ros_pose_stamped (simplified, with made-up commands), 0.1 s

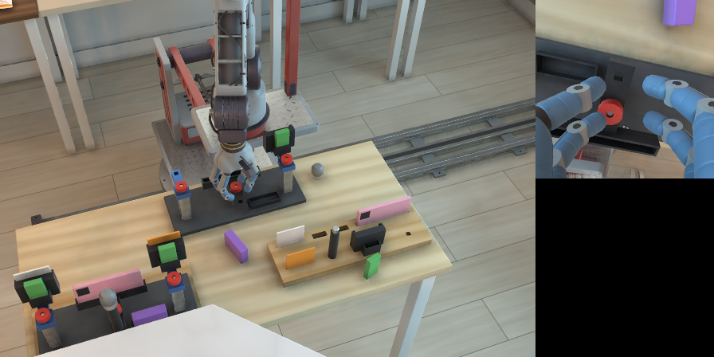R 661 -127 113, 0 0 -100, 23 -97 0, 31, tips 18 -24 147, 18 24 147, -18 25 147, -18 -26 147. Base. Camera 1684 -419 1311, -63 23 -74, 35 94 0
pose: {position: {x: 0.6606, y: -0.1271, z: 0.1132}, orientation: {x: 0.993, y: 0.118, z: 0.001, w: 0.002}}
gripper: {position: 0.0312}
thumb: {thumb_x: 0.0183, thumb_y: -0.0236, thumb_z: 0.1471}
index: {index_x: 0.0184, index_y: 0.0236, index_z: 0.1468}
middle: {middle_x: -0.0184, middle_y: 0.0250, middle_z: 0.1469}
ring: {ring_x: -0.0184, ring_y: -0.0257, ring_z: 0.1470}
base: {forward: 0.0000, left: 0.0000, turn_left: 0.000}

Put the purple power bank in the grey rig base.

pose: {position: {x: 0.7158, y: -0.1495, z: 0.1092}, orientation: {x: 0.994, y: 0.109, z: 0.000, w: 0.002}}
gripper: {position: 0.0313}
thumb: {thumb_x: 0.0183, thumb_y: -0.0237, thumb_z: 0.1470}
index: {index_x: 0.0184, index_y: 0.0238, index_z: 0.1468}
middle: {middle_x: -0.0184, middle_y: 0.0245, middle_z: 0.1469}
ring: {ring_x: -0.0184, ring_y: -0.0251, ring_z: 0.1473}
base: {forward: -0.0001, left: 0.0001, turn_left: 0.000}
